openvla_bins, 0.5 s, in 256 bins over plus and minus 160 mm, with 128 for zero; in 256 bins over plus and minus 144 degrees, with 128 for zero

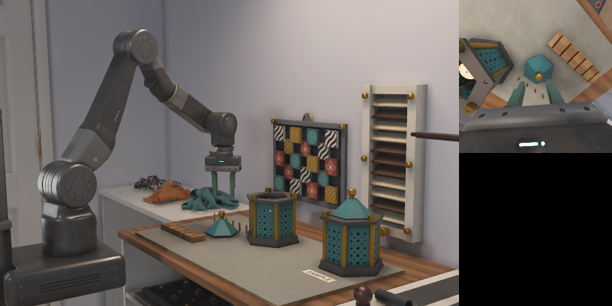R -18 129 1830, 2 99 12, -98 -1 22, 44. Base. Camera 1325, -1 -99 -12

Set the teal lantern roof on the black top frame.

123 153 136 128 128 128 101 128 128 128
